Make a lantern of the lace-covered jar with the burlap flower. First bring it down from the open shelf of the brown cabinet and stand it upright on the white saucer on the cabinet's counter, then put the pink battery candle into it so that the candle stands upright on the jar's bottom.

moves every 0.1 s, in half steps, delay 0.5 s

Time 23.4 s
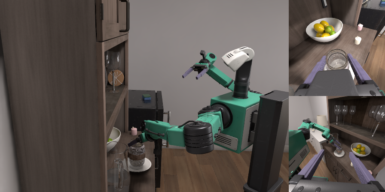C516 R567568598437535431428507569080e654595617 L492642534453559565581500559067e545583431

hold
L502502500500500498513
hold
hold
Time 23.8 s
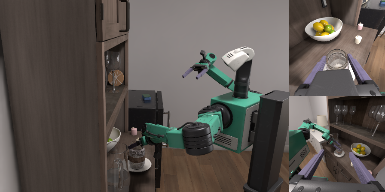C516 R567568598437535431428507569080e654595617 L492644534452558565581501559067e544584431

hold
L502494498
L505472493
L505452497e519492492
L501452528498500500500
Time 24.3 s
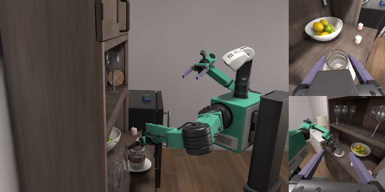C516 R567568598437535431428507569080e654595617 L493644534452559565581500559080e544584431

L494466564498500498495
L485488591497498496500
L481508600497498496493
L485516601498498498500
